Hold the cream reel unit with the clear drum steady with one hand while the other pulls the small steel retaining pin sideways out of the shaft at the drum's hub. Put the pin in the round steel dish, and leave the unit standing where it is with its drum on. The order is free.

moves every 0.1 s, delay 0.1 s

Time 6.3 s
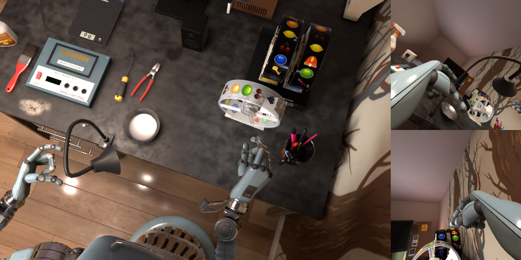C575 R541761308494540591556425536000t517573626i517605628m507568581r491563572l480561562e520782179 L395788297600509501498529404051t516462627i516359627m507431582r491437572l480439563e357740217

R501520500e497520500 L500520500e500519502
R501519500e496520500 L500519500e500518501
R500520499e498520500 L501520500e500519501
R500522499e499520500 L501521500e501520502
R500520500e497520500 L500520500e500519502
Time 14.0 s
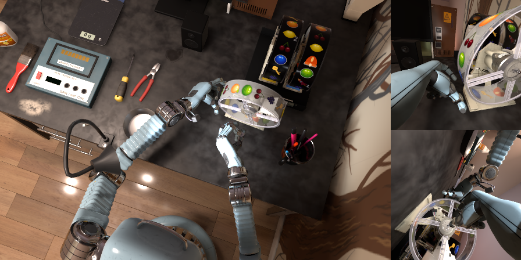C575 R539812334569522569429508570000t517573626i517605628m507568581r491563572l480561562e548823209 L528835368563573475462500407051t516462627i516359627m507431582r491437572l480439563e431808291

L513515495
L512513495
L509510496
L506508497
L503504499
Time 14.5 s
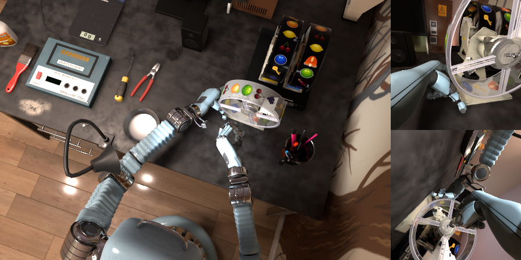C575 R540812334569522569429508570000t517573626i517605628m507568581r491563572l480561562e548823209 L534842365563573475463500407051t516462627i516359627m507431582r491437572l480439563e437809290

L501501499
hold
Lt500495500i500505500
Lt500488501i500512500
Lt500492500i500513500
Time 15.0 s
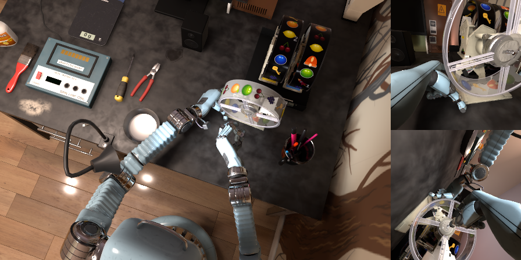C575 R539812334569522569429508569000t517573626i517605628m507568581r491563572l480561562e548823210 L535843365564573475463501407044t517457628i517363627m507431582r491437572l480439563e437810289

Lt500499500i500503501
Lt499494501i500510502m500501496r500500497l500500497
Lt500486501i501521502r500501496l501500496
Lt500482501i501525501m500501496
Lt500480500i501527498m500501496r500500496l501500496
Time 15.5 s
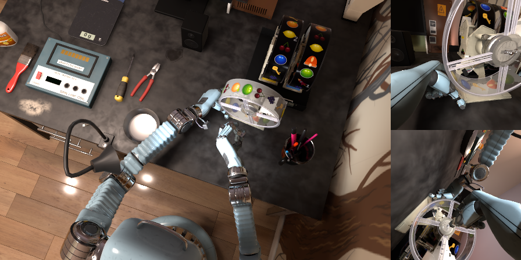C575 R539812334569522569429508569000t517573626i517605628m506568581r491563572l480561562e548823209 L535842365564573475463501407037t517453628i517369628m507431580r491437568l479439560e437809289

Lt500479499r500500496
Lm500501496l501500497
Lm501501496r499500496l501500497
Lm501501496r499500496l500500497
R500500502502500498500
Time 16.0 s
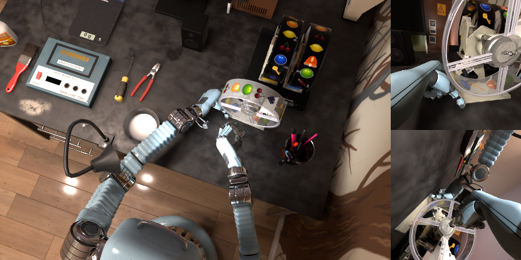C575 R539812334569522569429508569000t517573626i517605628m507568581r491563572l480561562e548823209 L535842365563573474462500407035t517452628i516369628m507431576r491438562l479439555e437809290

R501500506504500496500 Lt499482500i502524498m500501496r500499497l500500497
R503500510507499493500 Li502524499l500499497
R504499513509499491500 Lt499483500i502523499m500501496r500499498
R504500514509499492500 Lm501501496r499498498
R503500513508499493500 L500501500l501499499
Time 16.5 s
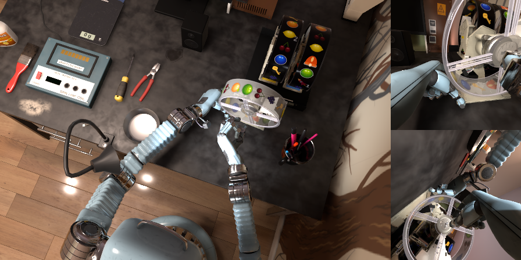C575 R541811339570504571429508570000t517573626i517605628m507568581r491563572l480561562e548823211 L535842365563573474462500407035t517452628i517369628m507431573r491437559l478438551e437809290

R504500511505500495500 Lm501500496r499498499
R504500509503500497500
R503499507
R501500505 L499502500m500500496
hold
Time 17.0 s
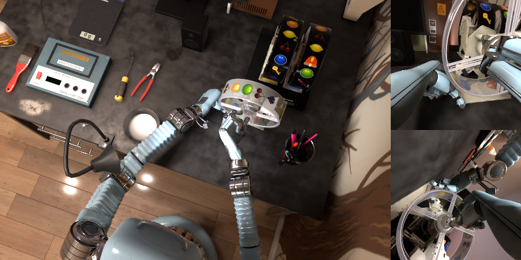C575 R543811344570496571429508570000t517573626i517605628m506568581r491563572l480561562e548822214 L535842365563573474462500407035t517452628i517369628m507431571r490436558l478437551e437809290

R500500500
Li502522499m500501497
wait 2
R502500501
R504501502
R504501502
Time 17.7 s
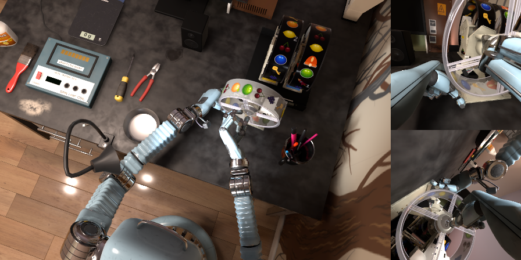C575 R543811345570496571429508570000t517573626i517605628m507568581r491563572l480561562e549822214 L535842365563573474463500407035t517452628i517369628m507431567r490436558l478437551e437809290

R503501502
R503500501
R504500500
R505500499
R504501499
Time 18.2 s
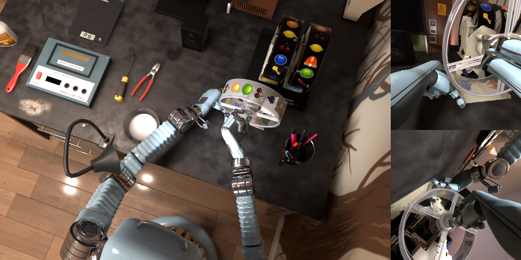C575 R545811345570496572429508570000t517573626i517605627m507568581r491563572l480561562e550822214 L535842365563573474463500407035t517452628i517369628m507431567r490436558l478437551e437809290

R503501499
hold
R502501499i499498500
R501501498
R501501498i500497500
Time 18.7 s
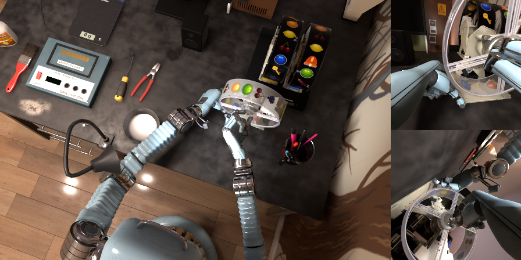C575 R546811344570496572429507570000t517573626i516606628m507568581r491563572l480561562e551821213 L535842365563573474463500407035t517452628i517369628m507431567r490436558l478437551e437809290

R500501498
R500502498i500496499
R499502498
R498502499i500495499
R497501500
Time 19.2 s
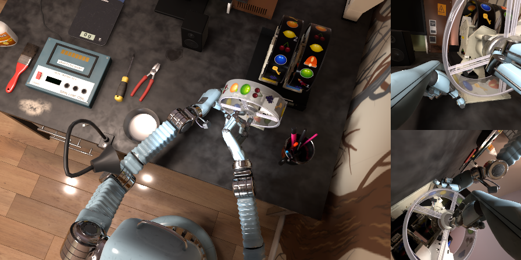C575 R545812343570496571429508570000t517573626i516606628m507568581r491563572l480561562e550822212 L535842365564573475463500407035t517452628i518370628m507431567r490436558l478437551e437809290

R496500502i500495499
R495500503
R497500503 Lt499484500i500520499
R499500503i500499500
Ri500500501 L500502500
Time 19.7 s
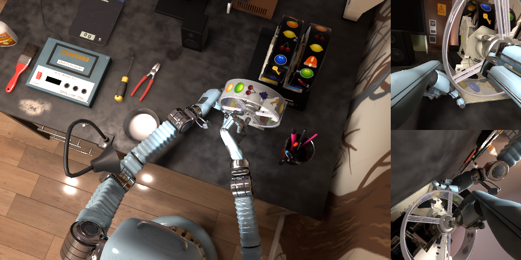C575 R544812344570496571429508570000t517573626i516604627m507568581r491563572l480561562e549822213 L535842365563573474463500407035t517452628i517370628m507431567r490436558l478437551e437809290

Ri500500501 Lt499485500
R500500500i500499500
Ri500499499
hold
R501502500500499500500
R501504500
R501504500
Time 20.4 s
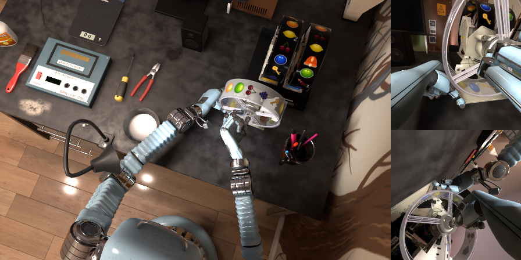C575 R544813345570496572429508570000t517573626i517605627m506568581r491563572l480561562e549822214 L535842365563573474462500407035t517452628i516370628m507431567r490436558l478437551e437809290

R501504500
R502502500
R503500501
R503499500
R503499499
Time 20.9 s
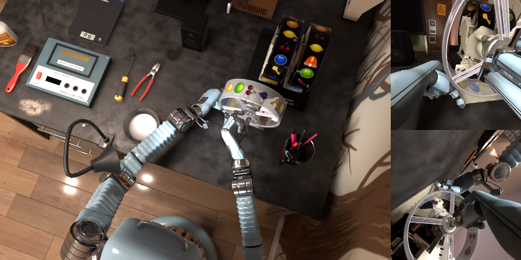C575 R545814345569496572428508569000t517573626i517605627m506568581r491563572l480561562e550822214 L535842365563573474462500407035t517452628i516370628m507431567r490436558l478437551e437809290

R504499499
R504499499
R504499499
R505499499i500498500
R506499499i500497500 Li502519499
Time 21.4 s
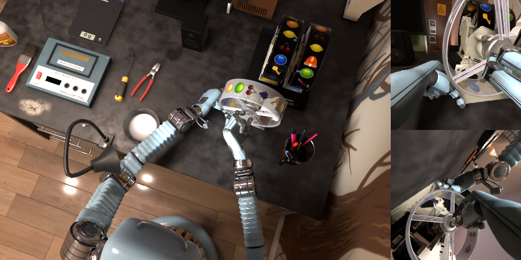C575 R546814344569496572428508569000t517573626i517606627m506569581r491563572l480561562e552821213 L535842365563573474462500407035t517452628i516370628m507431567r490436558l478437551e437809290

R506499499 L498503500
R506499499i500496500
R506498499i500495500
R506498499i500494500
R507498499i500493500 L497502501t497486500i501518499
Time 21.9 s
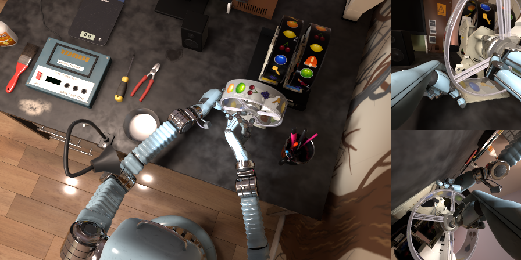C575 R548814343569497572428508569000t517573626i516608628m506569581r491563572l480561562e554820212 L535842365564573475463500407035t518452628i517370628m507431567r490436558l478437551e437809289

R507498499i500492499e501500498 Lt496486500
R507498499i501490499e500500499
Re500500499 Lt496487500
R505499500500501499500i501489498 Li501517499
Ri501488498
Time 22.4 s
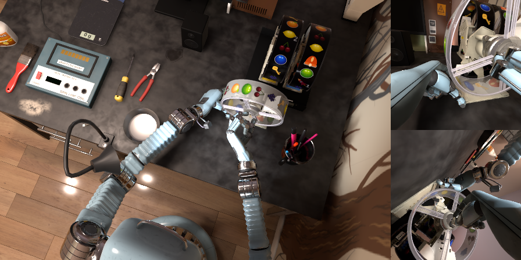C575 R549813343569497573428508569000t517573626i516608628m506569581r491563572l480561562e555820211 L536842365564573474463500407035t519452628i517370628m507431567r490436558l478437551e438809289

hold
Ri502487498
R503500499 L496503502t496488500i501515500
R504500499
R506500499i501489498 L496504502
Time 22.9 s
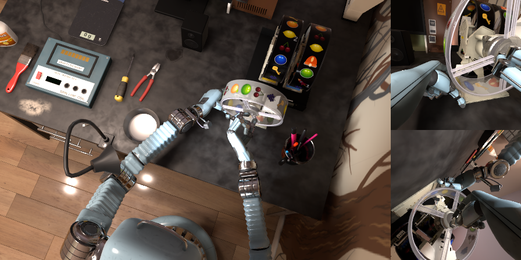C575 R549813343569496572428508569000t517573626i516605628m506568581r491563572l480561562e555820211 L536842365564573474463500407035t518452628i517370627m507431567r490436558l478437551e438809289

R506500499 L495504502
R507500499 L495504502
R507500498i501488497
Ri502487497
hold
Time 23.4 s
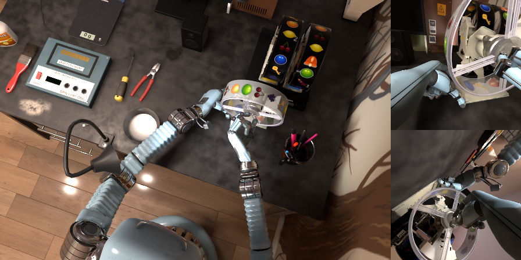C575 R550813342568496573428508569000t517574626i516606628m507568581r491563572l480561562e556819211 L536842365564572474463500407035t518452628i517370628m507431567r490436558l478437551e437809289

R506500500i502486497
hold
Ri502486497
R504500500i502485497
R501500501
R499500502 L495504503
R499501502i502486497 L496503502
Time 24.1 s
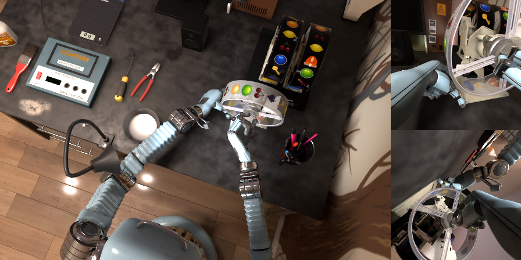C575 R549813343569496573428508569000t517573626i516604627m507568581r491563572l480561562e555820211 L536842365564572474463500407035t518452628i517370628m507431567r490436558l478437551e437809289

R498501502 L496503502
R497501501m500501501
R496501501i501491498 L497503502
R495502500i501493498 Lt495488500
R495501500i501496499 L496504502
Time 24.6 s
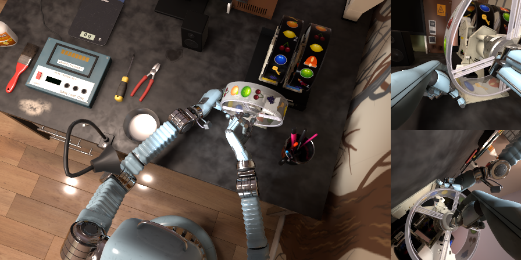C575 R548813343569496572428508569000t517573626i518597626m507568581r491563572l480561562e553821212 L536841365564573475463500407034t518451628i517370627m507431567r490436558l478437551e437809289

R494500499i500502501m499501501 L496503502
R495500497497499497500i500508502
R497500494494497494500i499509502
R499499493492496491500
R500499493490496488500i500503500m499500500
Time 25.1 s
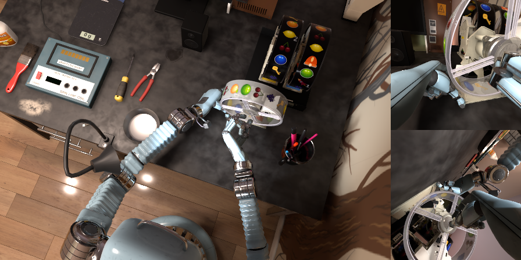C575 R545813342568496574428515567000t517573626i518601627m506569581r491563572l480561562e555820212 L535842365564573474463499407034t517452628i517370627m507431567r490436558l478437551e437809290

R500499493489496486500i500501500e526484506
R500499494489496486500
R501499496489497487500
R501500497489497487500
R501499498489497486500
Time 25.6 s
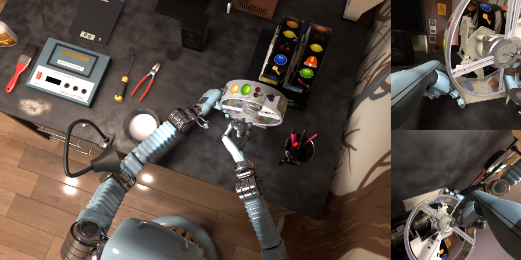C575 R545813338561495579431545556000t516574626i518605627m505569581r491563572l480561562e568811215 L535842365564573474463499407035t517452628i517370627m507431567r490436558l478437551e437809290

R501499499489497486500
R502499500490497486500
R502499501490498485500
R502499501490498485500
R503499501491497486500e504487519
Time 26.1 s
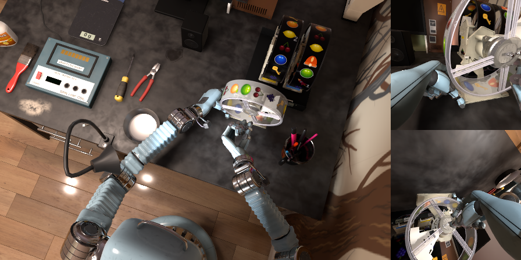C575 R546812338555495583445573541000t516574626i518605627m505569581r491563572l480561562e577801226 L535842365563573474463499407035t517452628i517370627m507431567r490436558l478437551e437809290

R504500501491497486500m501500500
R503500501491497485500
R503499501491497485500i499500500
R504499501491497485500m501500500
R505499501491497485500i499500500
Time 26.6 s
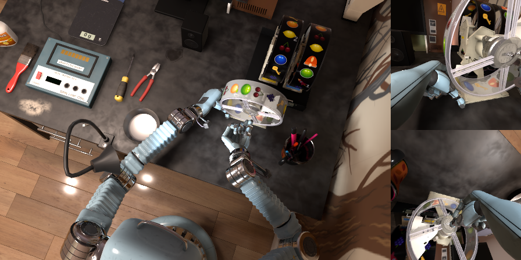C575 R547812338549494587467591524000t516574626i518605627m506569581r491563572l480561562e579793236 L535842365563573474463499407035t517452628i517370627m507431567r490436558l478437551e437809290

R504500501491496486500
R504500501491496486500
R505499501491496485500
R504499502491496485500
R504499502492496485500
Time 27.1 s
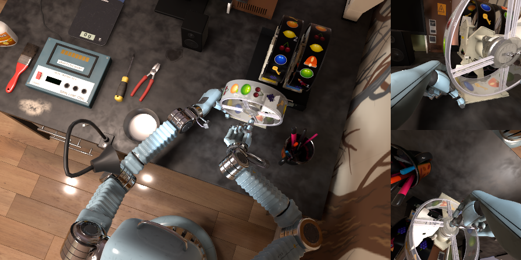C575 R550812339540497591494600506000t517574626i517605627m507569581r491563572l480561562e579786245 L535842365563573474463499407035t517452628i517370627m507431567r490436558l478437551e437809290

R504499501494497488500
R502499501495498492500
R501500501497499496500
hold
hold
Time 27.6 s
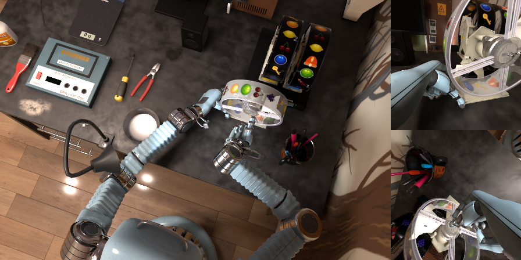C575 R551812339535500594514599495000t517574626i517605627m507569581r491563572l480561562e578782251 L535842365564573474463499407035t517452628i517370627m507431567r490436558l478437551e437809290

hold
R502499503498500501500
R505498505497499501500
R505498506496500502500
R503499505496501502500
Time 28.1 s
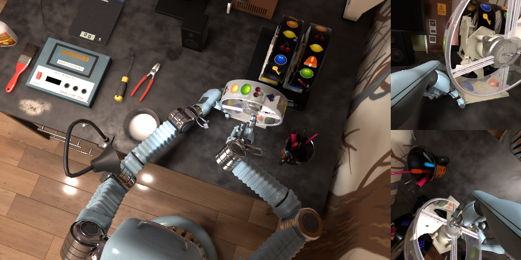C575 R553811341535504594512599491000t517574626i517605627m507569581r491563572l480561562e578780252 L535842365563573474463499407035t517452628i517370627m507431567r490436558l478437551e437809290

R501500505
R501500503499500500500
hold
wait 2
R500500501
R500500502
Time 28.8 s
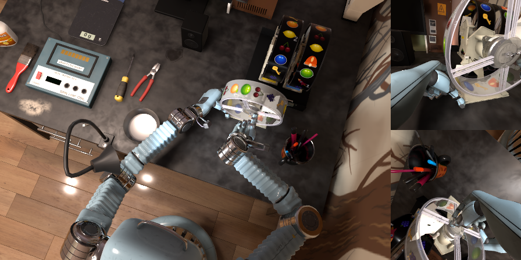C575 R553811342535507593511599489000t517574626i517605627m507569581r491563572l480561562e578779253 L535842365563573474463499407035t517452628i517370627m507431567r490436558l478437551e437809290

R500499502 Lt495489500i502514500
hold
R500500501
Rt499504500i500495500
Rt499506500
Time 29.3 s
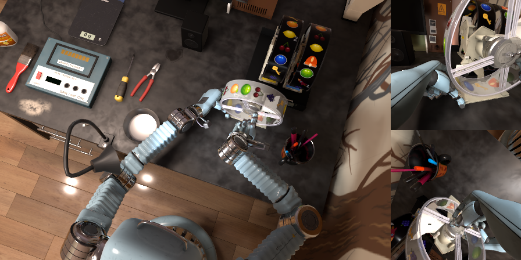C575 R554811343535506593511599489000t517574626i517604627m507569581r491563572l480561562e578779253 L535842365563573474463499407035t517452628i517370627m507431567r490436558l478437551e437809290

Ri500495500
Rt499503499i500495500
Rt499500499i500495500
Ri500495500
Ri501495500
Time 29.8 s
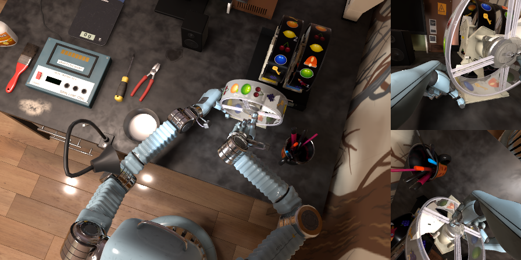C575 R553811343535506593511599489000t517575627i517599628m507570581r491563572l480561562e578779253 L535842365563573474463499407035t517452628i517370627m507431567r490436558l478437551e437809290

Rt499506499i501495500m499499500
Ri502496500
hold
Rt499499500
Rt499500500
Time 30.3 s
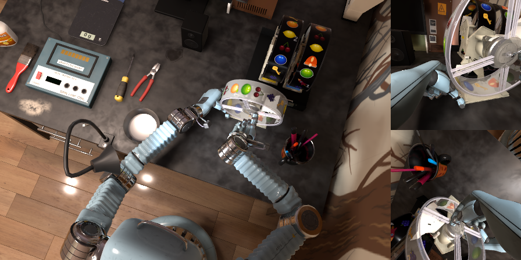C575 R553811343535506593511599489000t517577627i519594628m506570581r491563572l480561562e578779253 L535842365563573474463499407035t517452628i517370627m507431567r490436558l478437551e437809290

Rt499507498
Rt499499499m500499500
Rt499502500
Rt499503499i500498499r499500500
Rt499506499i500497499m500499497r499500497l500500498
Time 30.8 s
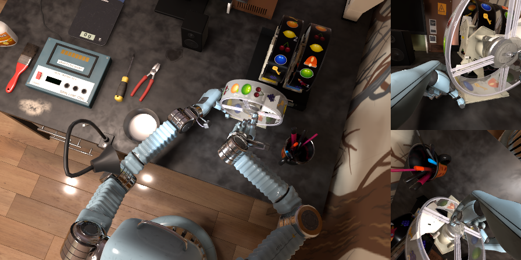C575 R553811343535506593511599489000t517577627i520594628m506570581r491563572l480561562e578779253 L535842365563573474463499407035t517452628i517370627m507431567r490436558l478437551e437809290

Rm500499496r500499496l501500497 Lt496488500i501515499
R500501500504499498500m500499496l501500496
R501503500507499497500m500499496r500500496l501500497
R501504500510499497500m500499496l501500497
R501504501512498496500m500499496r499501497
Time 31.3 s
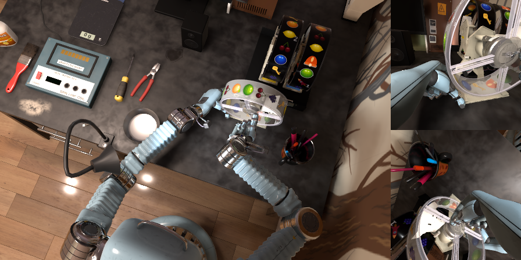C575 R554812343534498594514599496000t517579626i520593627m506571580r491562567l479561558e578780252 L535842365563573474463499407035t517452628i517370627m507431567r490436558l478437551e437809290

R500504501513498495500m500499496e501514486 Lt496489500i502514500
R500504500512498495500i501498500e500514486
R500504500511498496500
R501503501511498496500m500499496r500501499
R501503501510498496500
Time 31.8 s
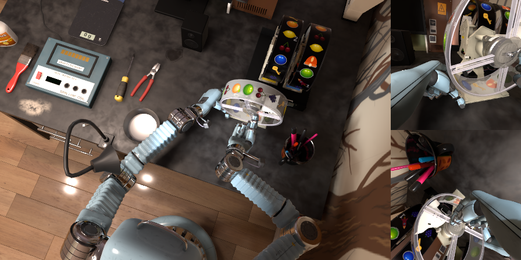C575 R554812343530474592522596520000t517580626i520593627m505571579r490562565l479561557e579787244 L535842365563573474463499407035t517452628i518370627m507431567r490436558l478437551e437809290

R500503501508499497500
R500502500505499499500
hold
hold
R500500501
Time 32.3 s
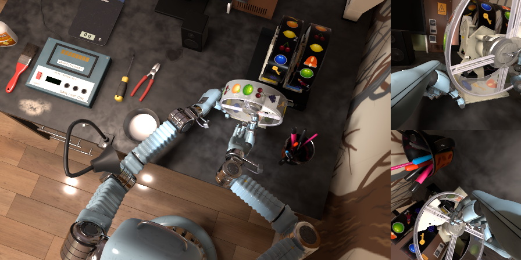C575 R554813343527464589525592530000t517580626i521592627m505571578r491563565l479561557e579790241 L535842365563573474463499407035t517452628i518370627m507431567r490436558l478437551e437809290

hold
hold
R499500499
hold
R499500498
R499500498
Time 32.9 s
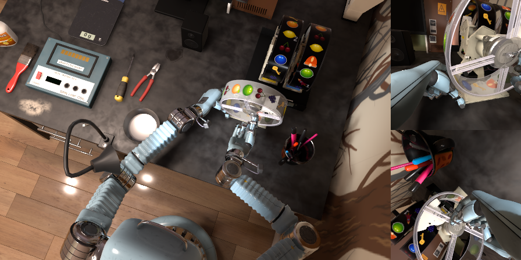C575 R554813343527464589524592530000t517580626i520593628m505571578r491563565l479561557e579790241 L535842365563573474463499407035t517452628i518370627m507431567r490436558l478437551e437809290

Rm500498497
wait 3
R501501501
R501503501
R501504501
R500504500
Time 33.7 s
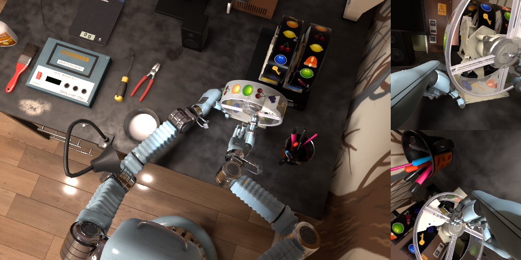C575 R554813343527464589525592530000t517580626i520593628m505571578r491563565l479561557e579790240 L535842365564573474463499407035t517452628i518370627m507431567r490436558l478437551e437809290

R499504499
R498502496502501505500
R497500494505501511500m500499497
R497500494507501515500t499498501i499504500m500498498r499500501l501500501
R497500496507502517500t500490502i500515501m500498501r499500503l501499503
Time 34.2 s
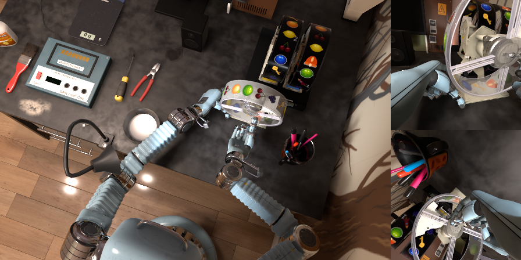C575 R553815341531463588517593533000t517580626i521593628m505571578r491563565l479561557e579792238 L535842365564573474463499407035t517452628i518370627m507431567r490436558l478437551e437809290

R497499497507502517500t500487501i499523500m500498503r500500506l501498504
R497499497507502517500t500488501i499520500r500500505l501499504
R497499497507502517500t499492500i497511499l501500502
R498499498507502517500t499495499l501501502
R498499498507502517500
